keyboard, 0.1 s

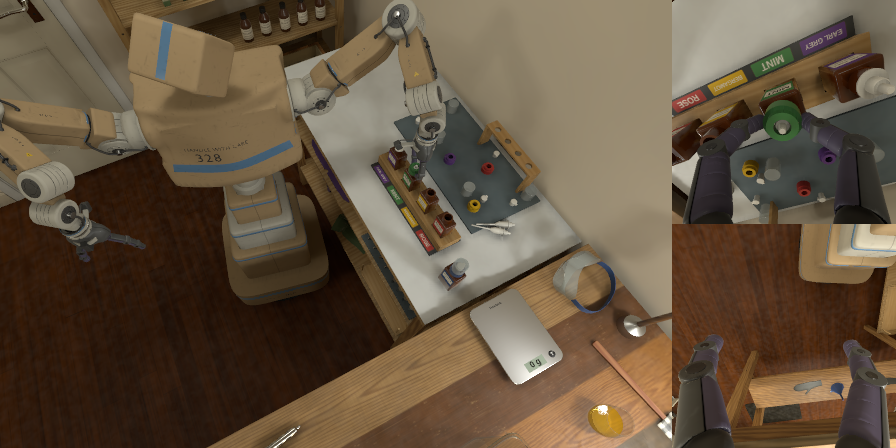R -620 960 380, 0 100 0, 97 0 25, 126, tips 0 -74 146, 0 74 147. L 241 1008 679, -1 100 1, -10 -1 99, 34, tips 0 24 145, 0 -26 146. Base. Camera 1145, -1 90 43, 100 1 0

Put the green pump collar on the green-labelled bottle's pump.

L> s1 e12 x15
